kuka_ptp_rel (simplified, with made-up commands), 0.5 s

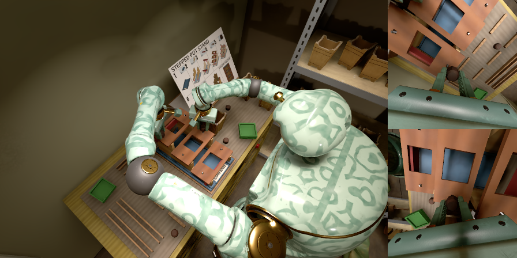R joints 79 20 -64 102 133 -146 -159, 464 -72 974, 0 0 -100, 92 38 0, 28. L joints 120 15 -112 73 144 -98 105, 564 90 1033, -1 1 -100, -38 92 1, 28. Torso joints 295. Base. Camera 148 371 1739, 37 -44 -82, -79 -61 -3

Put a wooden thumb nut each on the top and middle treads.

R: PTP_REL {A1 -0.03, A2 0.08, A3 0.03, A4 0.09, A5 0.01, A6 0.01, A7 -0.01}
R: GRIP(0.0)
L: PTP_REL {A1 -1.36, A2 -2.11, A3 0.15, A4 -2.83, A5 -0.39, A6 0.16, A7 -0.54}
L: GRIP(0.0)
